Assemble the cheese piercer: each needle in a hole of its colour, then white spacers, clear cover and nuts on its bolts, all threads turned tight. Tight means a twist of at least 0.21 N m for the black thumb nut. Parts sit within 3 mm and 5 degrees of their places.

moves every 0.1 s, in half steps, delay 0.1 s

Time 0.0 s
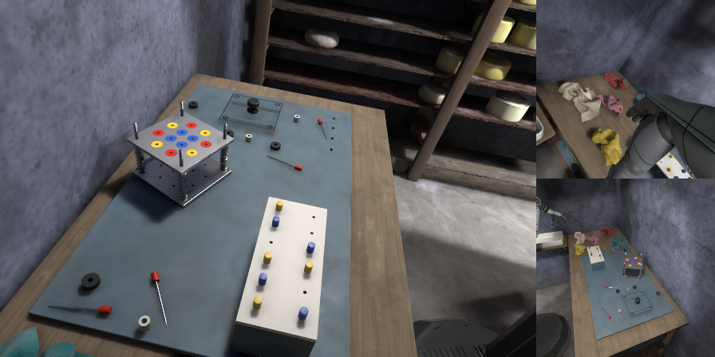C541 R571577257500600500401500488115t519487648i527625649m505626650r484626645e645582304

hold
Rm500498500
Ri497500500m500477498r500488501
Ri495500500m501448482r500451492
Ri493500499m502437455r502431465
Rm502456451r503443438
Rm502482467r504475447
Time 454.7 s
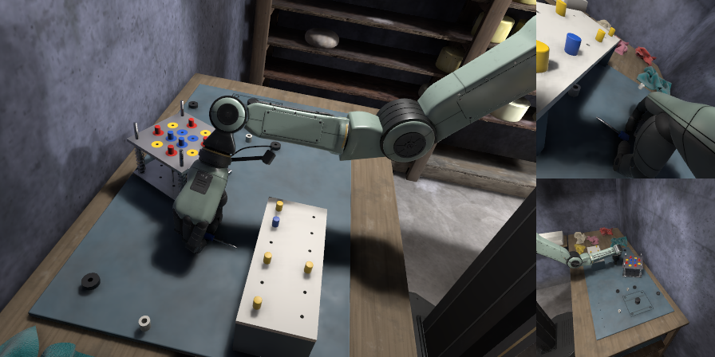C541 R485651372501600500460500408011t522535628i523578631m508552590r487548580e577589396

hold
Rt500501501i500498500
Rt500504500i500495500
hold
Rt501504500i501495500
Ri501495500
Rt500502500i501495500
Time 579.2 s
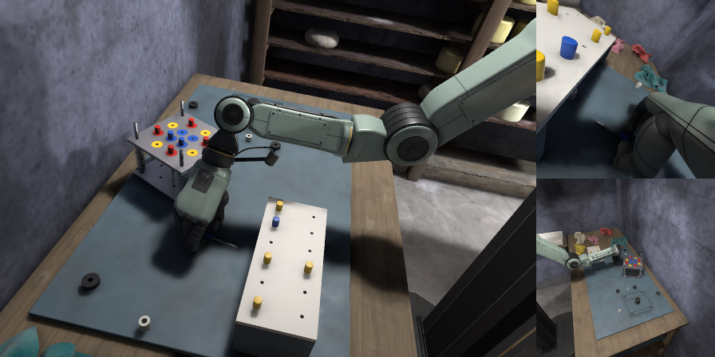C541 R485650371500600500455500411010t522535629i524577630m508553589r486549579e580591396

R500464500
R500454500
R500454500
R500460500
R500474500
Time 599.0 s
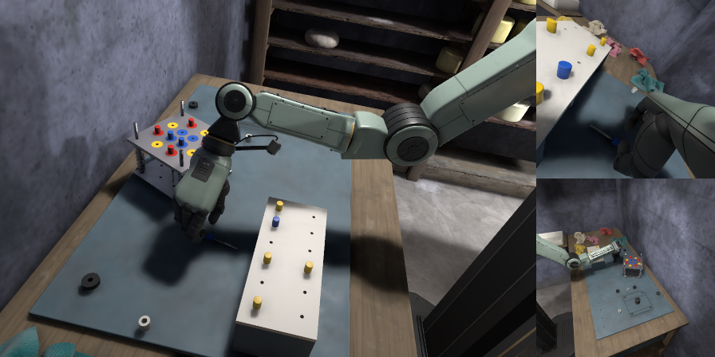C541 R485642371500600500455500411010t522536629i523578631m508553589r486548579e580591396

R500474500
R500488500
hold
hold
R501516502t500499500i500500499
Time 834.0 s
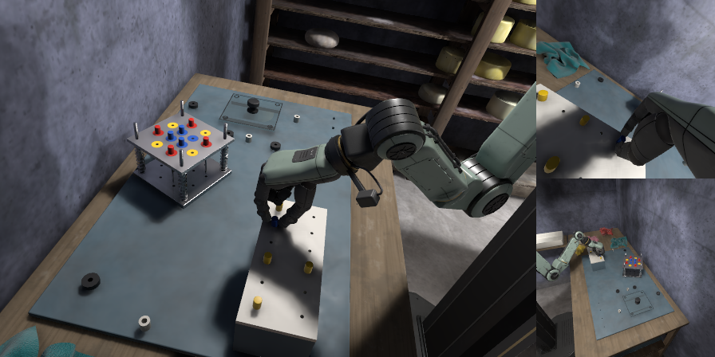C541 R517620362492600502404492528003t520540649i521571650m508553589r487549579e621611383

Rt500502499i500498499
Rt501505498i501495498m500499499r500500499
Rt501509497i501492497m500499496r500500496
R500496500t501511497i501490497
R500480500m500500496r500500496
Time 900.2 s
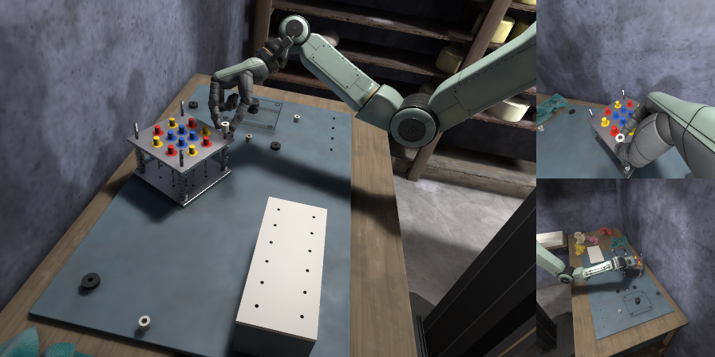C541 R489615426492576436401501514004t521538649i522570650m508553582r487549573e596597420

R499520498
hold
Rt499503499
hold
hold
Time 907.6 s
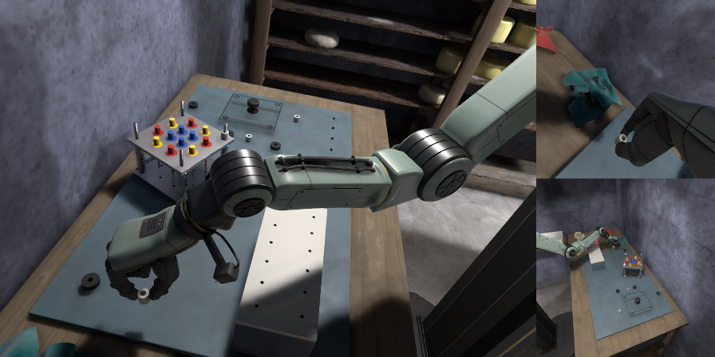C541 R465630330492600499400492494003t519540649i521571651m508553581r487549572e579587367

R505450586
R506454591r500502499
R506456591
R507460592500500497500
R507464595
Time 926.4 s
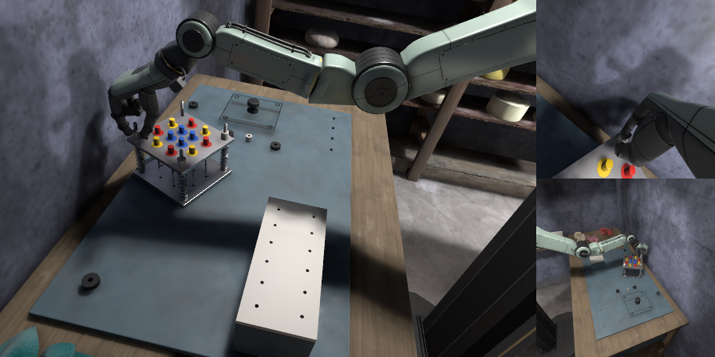C541 R442618417494600500401494511006t520538649i521573650m508553578r486551569e560569405

Rt500497500i499503500
Rt500496500i499505500m500500502r500499503
Rm500499506r500499506
Rm500499505r500499507
Rr501499506
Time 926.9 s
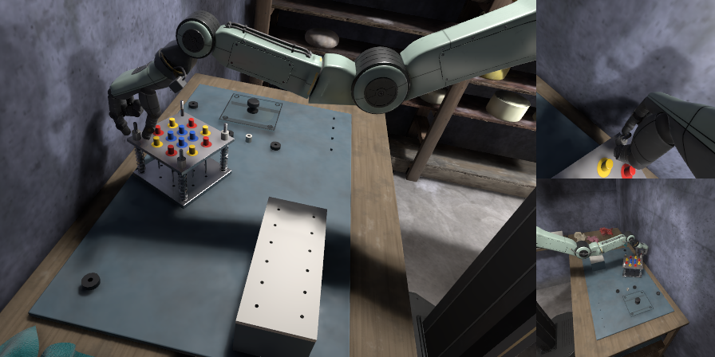C541 R442618417494600500401494511012t519534649i520578650m508552582r486549574e560569405

Rm500500503r501499504
Rr500499503
Rm500500503
Rm499500503r500500501
hold
R500496500m500500503
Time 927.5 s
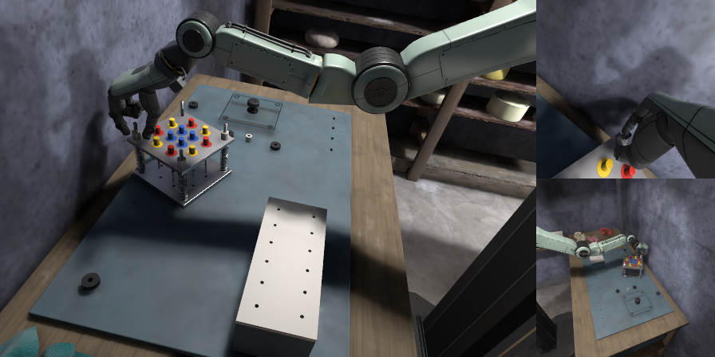C541 R442618417494600500401494511012t519534649i520578650m508552587r487548580e560569405

R500482500m500501502
R500464500
R503456500
R509454506
R526462518499498498500
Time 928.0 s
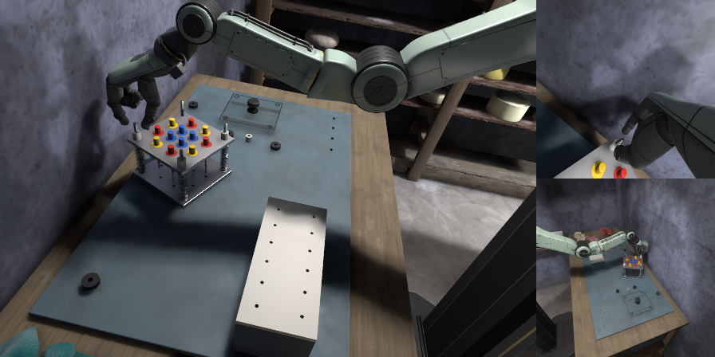C541 R442610417493600500401494511013t519534649i520578650m508553589r487548580e560569405

R544474532499494498500
R566490548500494500500
R582502559500494500500
R587516562500494500500
R586522561500494500500
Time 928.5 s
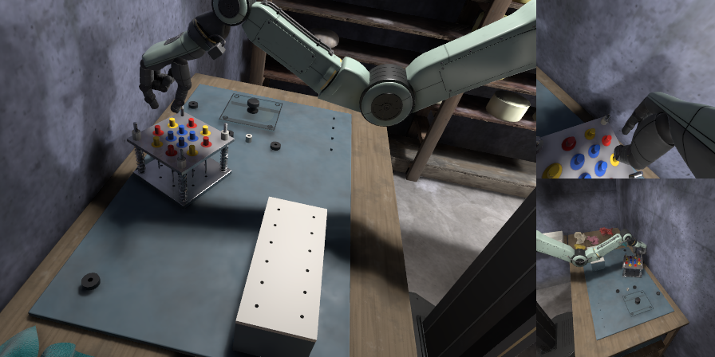C541 R458606429493600500400493506013t519534649i520578650m508553589r487548580e569579410

R585530559499494498500
R584534562499494498500
R584536562499494498500
R585538559499494498500
R582540559500494500500
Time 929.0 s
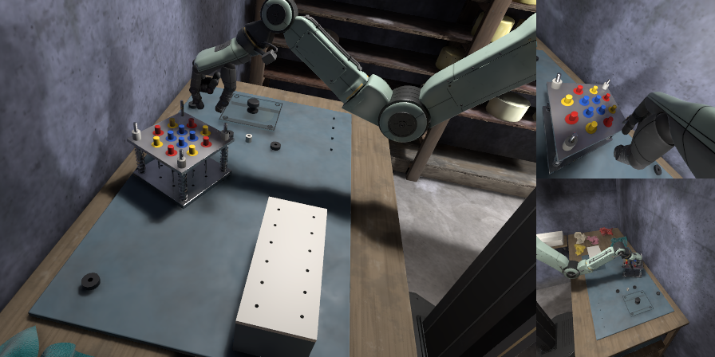C541 R481614446492600500400492501013t519534649i520578650m508553589r487548580e586592417

R581542557500494500500
R576546555499494498500
R571548551499494498500
R553544538500496500500
R531534522502496499500
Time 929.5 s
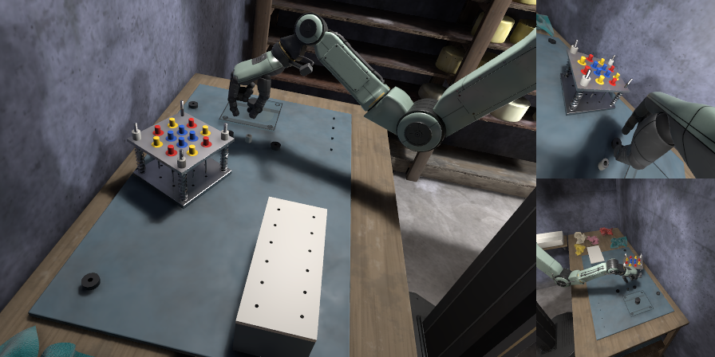C541 R502626461492600499400491495013t519534649i520578650m508553589r487548580e602600421

R513518510
hold
R500502500
hold
R500502500
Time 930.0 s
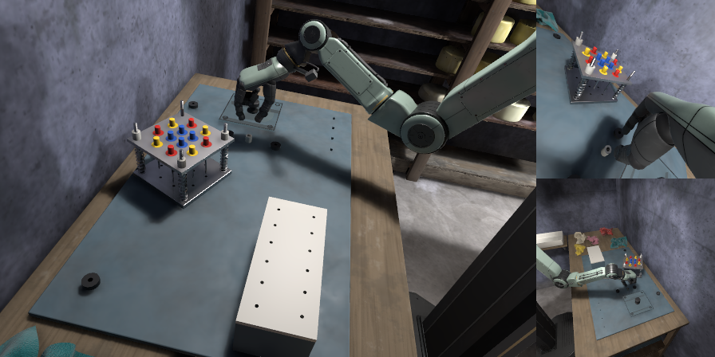C541 R505630463492600499401492494013t519534649i520578650m508553589r487548580e605601421

R500516500t500498500i500502500
R500532497
R500542497
R500546497
R500542497
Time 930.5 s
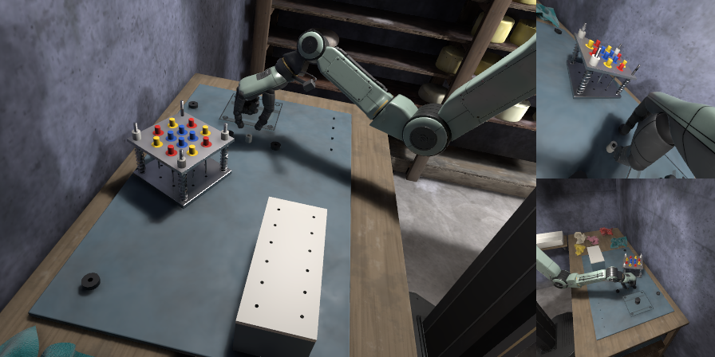C541 R505638463492600499400492494015t519532649i521580650m508553590r487548580e606602420

R499534498
R500526500
R500520500
R500510500
hold
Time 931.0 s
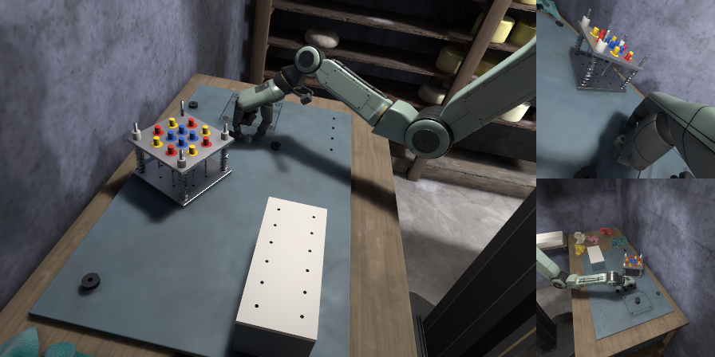C541 R505645463492600499400492494015t519532649i521580650m508553590r487548580e607603419

hold
Rt500505500i500495500
Rt500507500i500494500
Ri500493500
Rt500506500i501493500
Rt500506500i501493500
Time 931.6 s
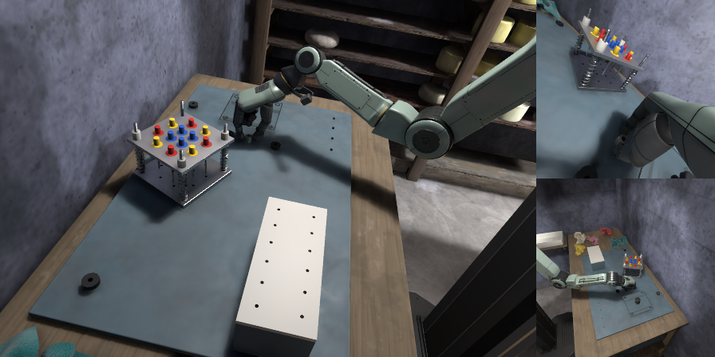C541 R505645463492600499400492494007t519538649i521574651m508553589r487548580e607603419

Rt500503499i500497499
Rt501506498i501494498m500500498r500500498
Rt501507497i501493497m500500496r500500496
R500492500t501509498i502492498
R500476500i501492498m500500496r500500496
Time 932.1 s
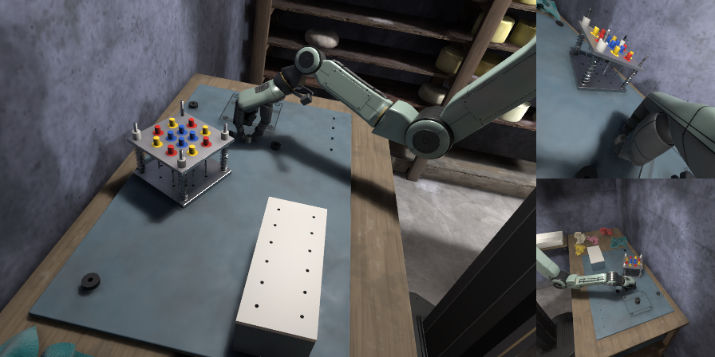C541 R505646463492600499400492494004t520539649i521571650m508553587r487548578e607603419

R497458500m500500496r500500497
R490446500m500500496r500500497
R475438496m500500496r500501497
R454430492499500498500
R436430488m500500497r500501498
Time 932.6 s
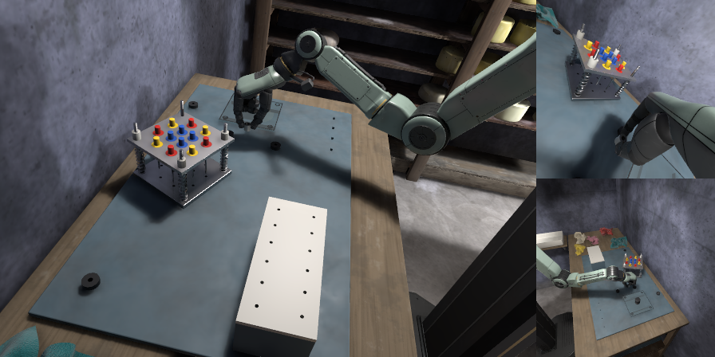C541 R502634462492600499401492494003t520540649i521571651m508553581r487549572e604601421

R426434485
R424438479500500497500r500501498
R422442473
R422446469
R424448465
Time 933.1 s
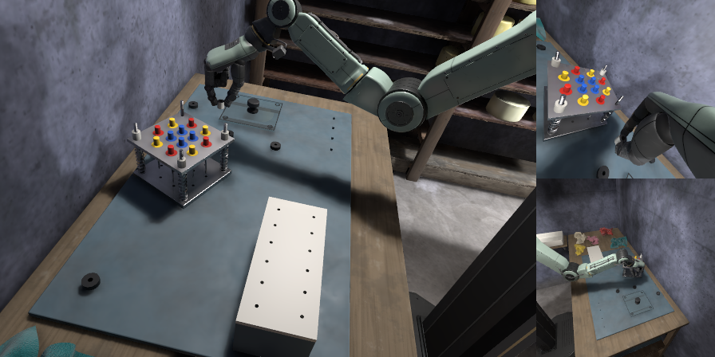C541 R483616457494600499400494494003t520540649i521571651m508553578r487550569e586589425

R427454463
R433462461
R448476467
R469494478
R486504488
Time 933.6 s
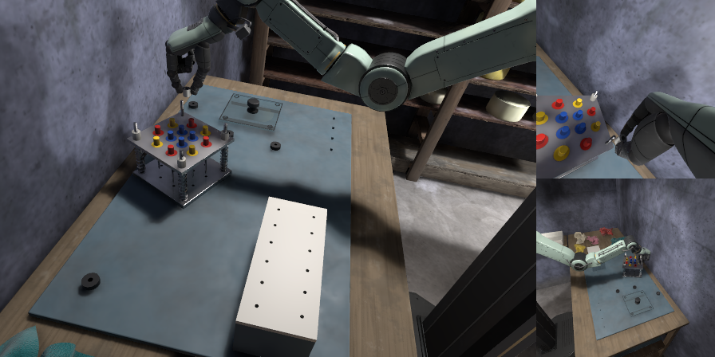C541 R464605447495600499400494494003t520540649i521571651m508553578r487550569e571577423

hold
hold
hold
hold
R500504500
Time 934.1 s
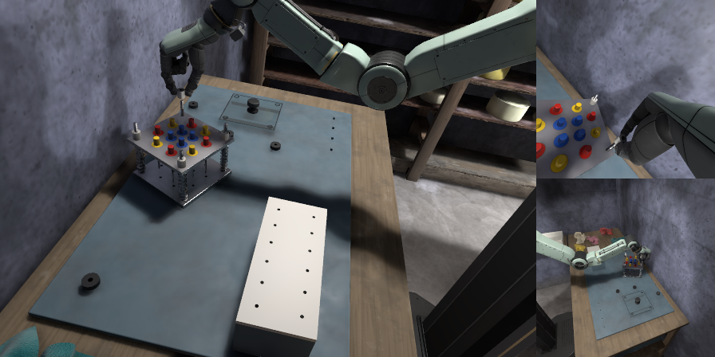C541 R462605445494600499400494494003t520540649i521571651m508553578r487550569e571577422

R502508499
R502510499
R500508500
R500508500
R500508500
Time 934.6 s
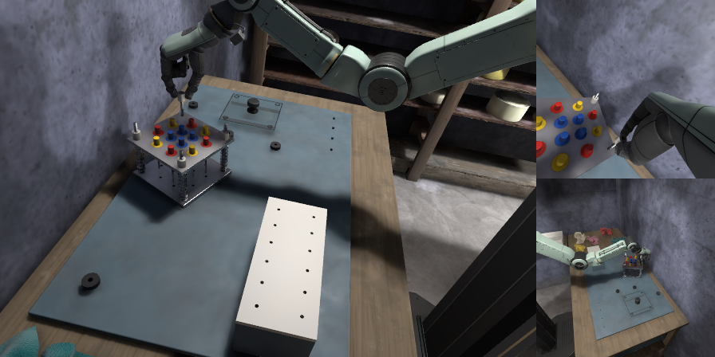C541 R462607445494600499400494494003t520540649i521571651m508553578r487550569e571577422

R500506500
R502506499
hold
R500500500
hold
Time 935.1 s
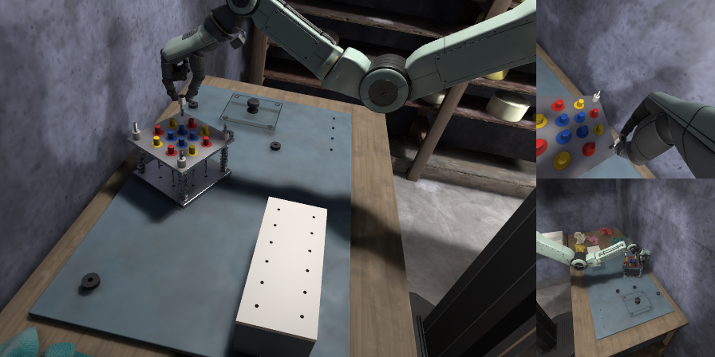C541 R462609445494600499400494494003t519540649i521571651m508553578r487550569e572578421

hold
R500514500
R500526500
R500534500
R500532500
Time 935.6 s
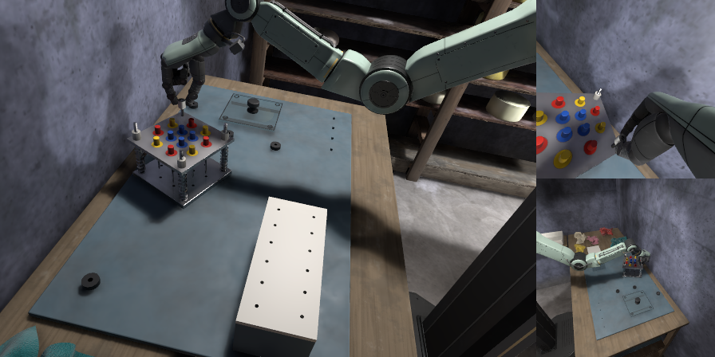C541 R462613445494600499400494494003t519540649i521571651m508553578r487550569e572578421

R500526500
R502516499
R502508499
hold
hold
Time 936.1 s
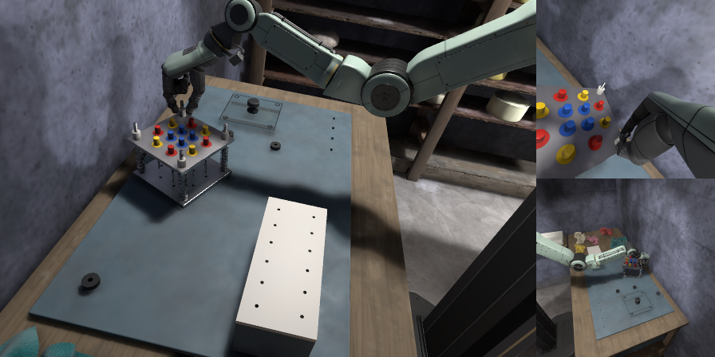C541 R462618445494600499400494494003t519540649i521571651m508553578r487550569e573580421

Rt501504499i501496499
Rt501500500i500499500
Rt500499500i500501500
hold
Rt500499500i500501500
Rt500499500i500501500
Rt500495500i499505500m500500501r500500501
Rt500495499i499506499m500501504r500499505
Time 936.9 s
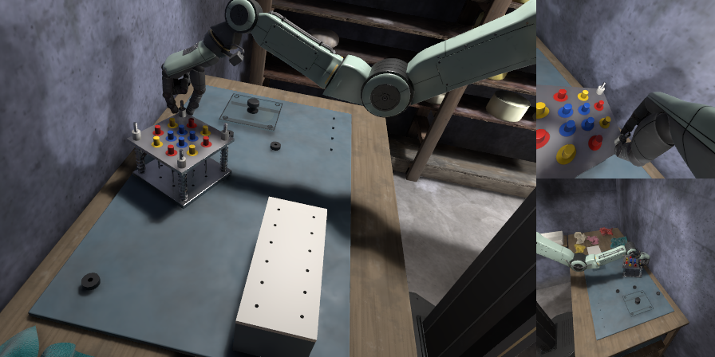C541 R462618445494600499400494494006t520538649i521573651m508553578r487550569e573580421

Rt500497499m500501505r500499507
Ri500502500m500501505r500499507
Rr500499505
Ri500499500m500500503r500499503
Rr500500502
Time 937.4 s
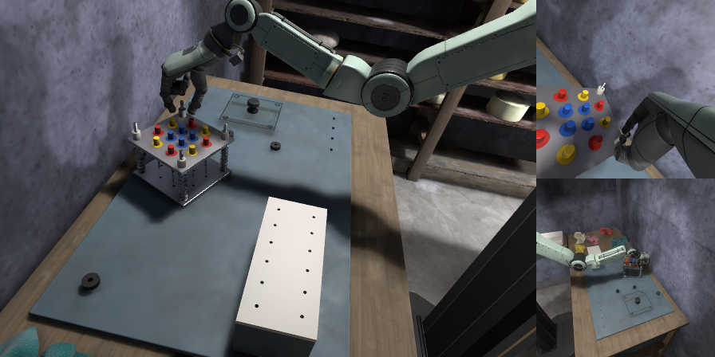C541 R462618445494600499400494494014t519534648i521579651m508554584r487549578e573580421

Rm500500502
Rm500500502
hold
R500492500m500499501
R500478500m500499501
R500468500m500499501
R500466500m500499501
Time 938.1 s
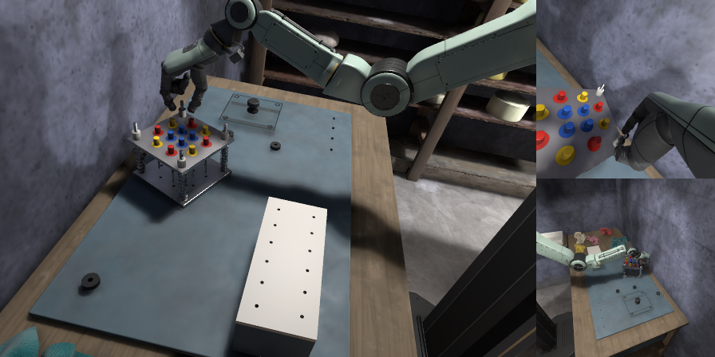C541 R462615445494600499400494494013t519534648i521578650m508553588r487549579e573579421

R500474500
hold
hold
hold
Rt500499500i500502500m500500501
Rt500489502i500514502m499501510
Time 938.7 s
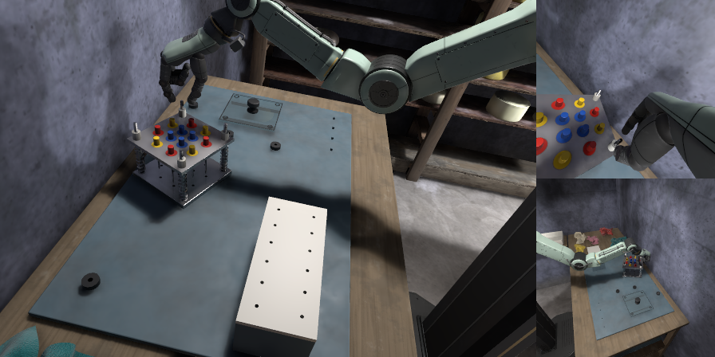C541 R462610445494600499400494494012t519534648i521578650m508552589r487549579e572578421

Rt500473503i502529503m498517541
Rt500462500i506538499m498549555
Rt501468497i509530496m500562543
Rt500480496i508516496m502551517
Rm502528502
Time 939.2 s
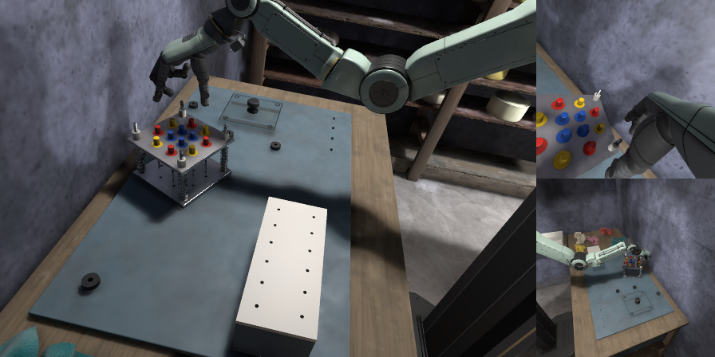C541 R462610445494600499400494494091t520496650i526616652m506597647r487549579e572578421

Rm501513499
hold
hold
R515500516500504500500t500506501i500502499m500498500
R533502538500508500500t500509501i500499499m500494500
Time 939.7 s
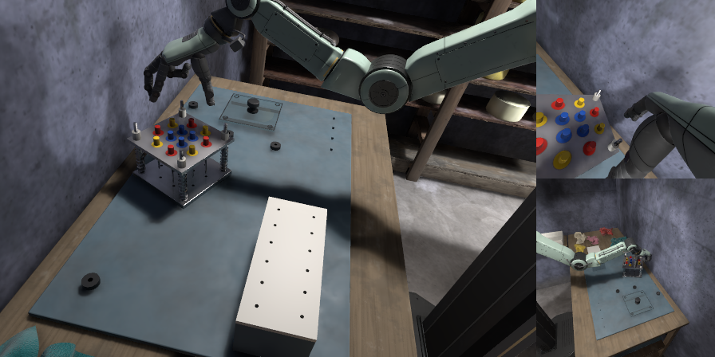C541 R462610445494600499400494494115t519487647i530620651m508626649r487549579e572578421

R552506559500510500500t500511501i500496499m500491500
R564510572500510500500t500510500i500495498m500490500
R570510580500510500500t500510500i501495498m500490500
R571512581500510500500t500511500i501494499m500490500
R572514579500510500500t500511500i500493500m500489500
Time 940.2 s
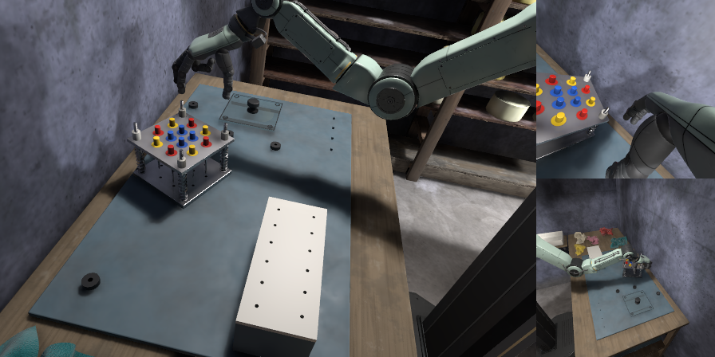C541 R476612462493600500400493503090t519503649i530612650m508613649r487549579e581585427

R570514580502510499500t500511500i500491500m500489500
R570516580502510499500t500510500i500490500m500489500
R569518578500510500500t500508500i500489500m500490500
R568522577499512498500t500501500i500490500m500496500
R563524570502512499500t500501500i500495500m500496500
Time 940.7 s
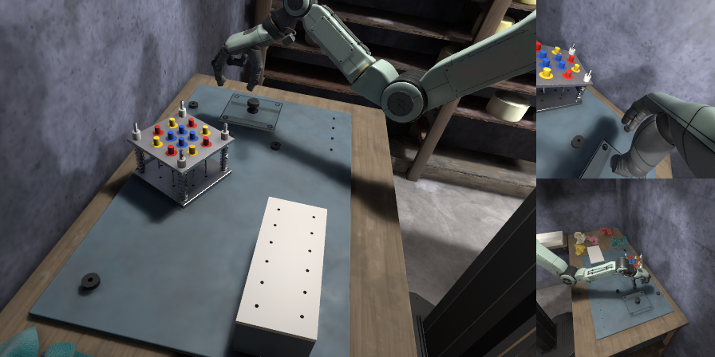C541 R496616484492600501401492513058t519519649i531597650m508596649r487549579e593590434

R547526552502510499500t500499500i499500500m500499500
R528524531500506500500t500504500i500499500m500497500r500500498
R511514514500504500500t500501500i500498500r500499500
R502506503t500502500i500498500m500499500
R500500500502500499500t500506500i500496500m500497500r500500498
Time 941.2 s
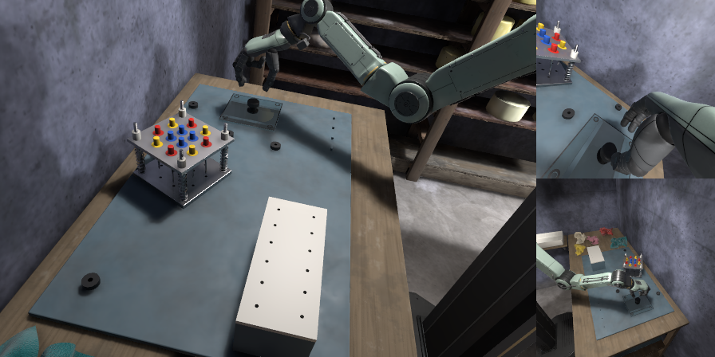C541 R507622497493600501402493520051t519521649i531592650m508591649r487548578e599592437

Rt500501500i500499500m500500501r500500501
R499502498t500499500
R499516498t500497500r500500502
R500534500i500501500
R501544502
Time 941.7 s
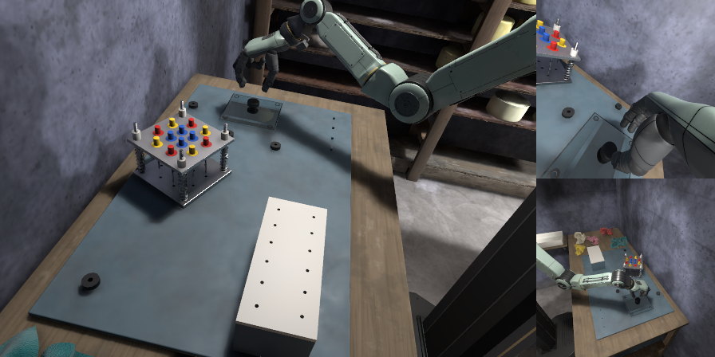C541 R507624497493600501402493520049t519522649i531590650m508591650r487548580e599592436

R503546500
R502540499
R500534500
R500526500
R502520499
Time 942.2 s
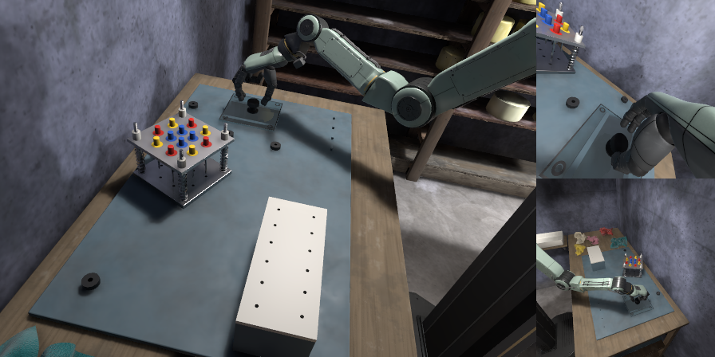C541 R507635497493600501402493520050t519522649i531591650m508591650r487548580e601594435

hold
R500502500
hold
hold
Rt500502500i500498500m500497500
Rt500505500i500495500m500494500
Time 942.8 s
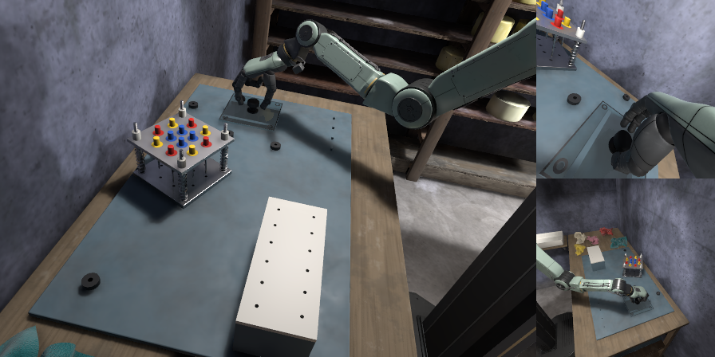C541 R507638497493600501402493520050t519522649i531591650m508591650r487548580e601594435

Rt500505500i500495500
Rt500505500i500495500m500494500
Rt500504500i500495500m500494500
Rt500499500i500495500m500494500
Ri500495500m500494500
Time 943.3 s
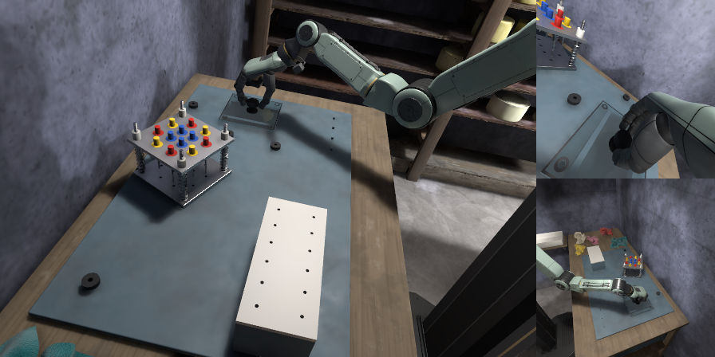C541 R507638497493600501402493520035t520528649i531582650m508581650r487548580e601594435

Ri500495500m500494500
Ri500495500m500499499
Ri500495500
Rt500505499i500499499m500497499
Rt501513498i499496499m500493499r500501497
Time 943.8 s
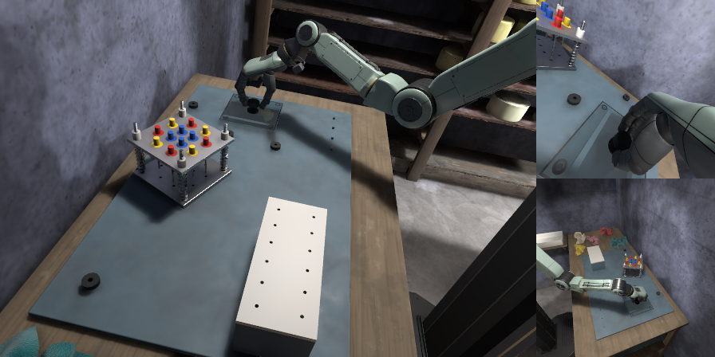C541 R507638497493600501402493520033t519525649i531576650m508577650r487548580e601594435

Rt501518497i499494498m500491498r500500496
Rt501515497m500493497
R500498500r500500497
R500484500r500500497
R499464498r500500497
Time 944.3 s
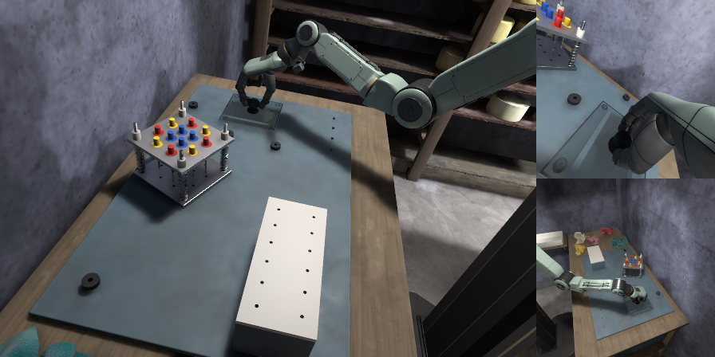C541 R507638497493600501402493520029t520527649i531577650m508575650r487548575e601594435

R496442498t501516497i499493498m500492497r500500497
R494426492500502497500t501518496i499492497r500501497
R484412482499504496500t501520495i499491497m500490496r500501497
R472408469498504494500r500501497
R457416452497506492500
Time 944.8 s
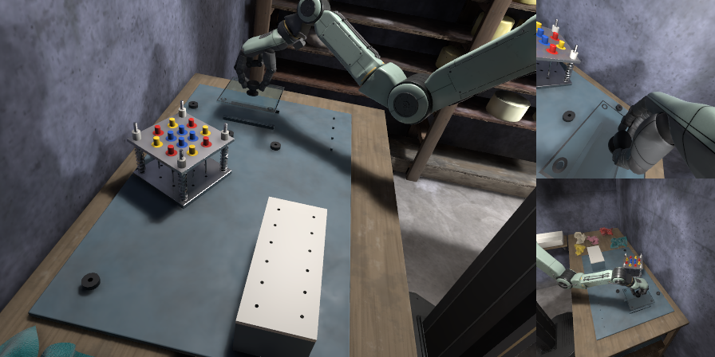C541 R505619494495600501403495522029t520528649i531576650m509575650r487549570e598592436

R447428440498508491500r500501498
R443442428500508493500
R443454421500510493500m499490496r500502499
R443464418501510494500
R443472415500510497500
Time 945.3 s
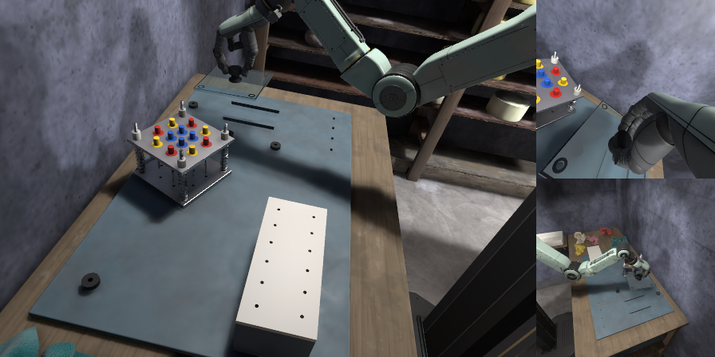C541 R490603476502600501405502531029t520528649i531576650m508575650r487551567e585585431

R445478411502512499500
R446484408502514499500
R449486406501514502500
R453488405502514503500
R458492404502514503500
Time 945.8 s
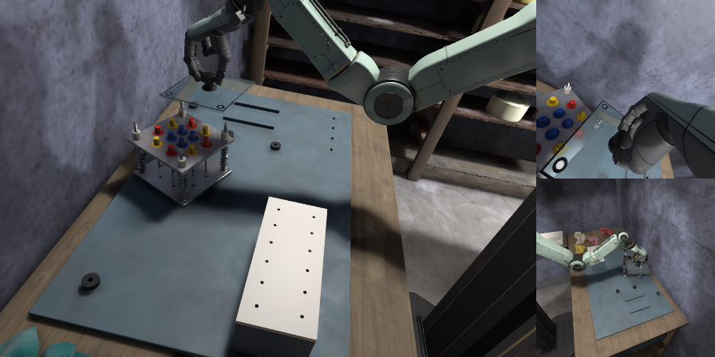C541 R476598450503600502409502542029t520528649i531576650m508575650r487552567e575582418

R461496402502514506500
R465502404503516508500
R473508410502518509500
R482512433502516509500
R490514460500512507500
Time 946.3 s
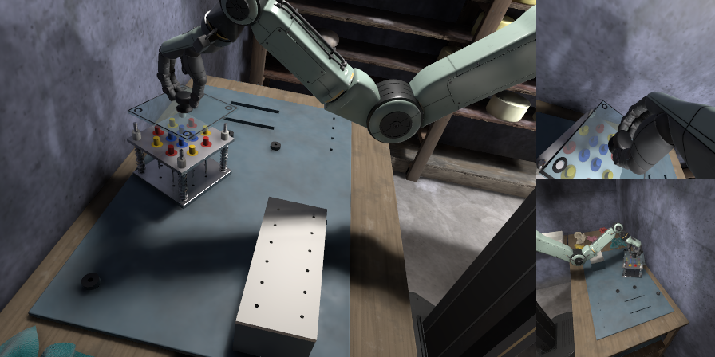C541 R466599424497600504417495556029t520528649i531576650m508575650r487552567e571583401

R497510482
hold
R501498502
hold
hold
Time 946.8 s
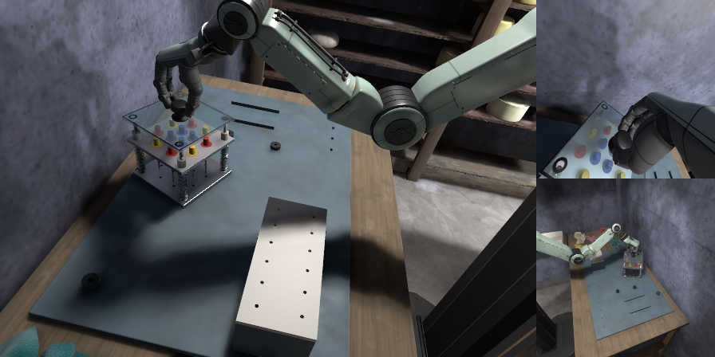C541 R465601421495600504420493559029t520528649i531576650m508575650r487552567e572584398

hold
R501502502501500502500
R501506502
R500508500t502519496
R500506500
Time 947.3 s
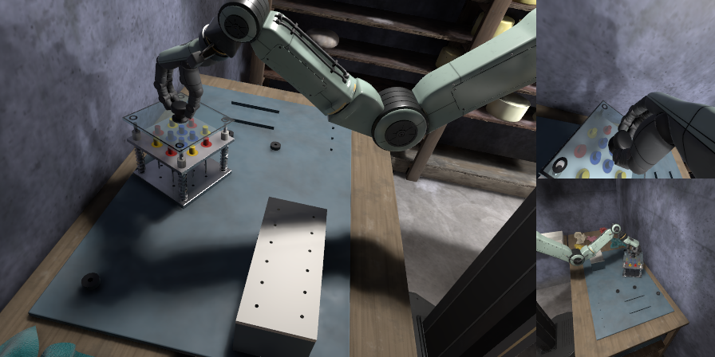C541 R465602421494600504420493559029t520528649i531576650m508575650r487552567e572585398

R502506499
R502504499
R500506500
R500508500
hold
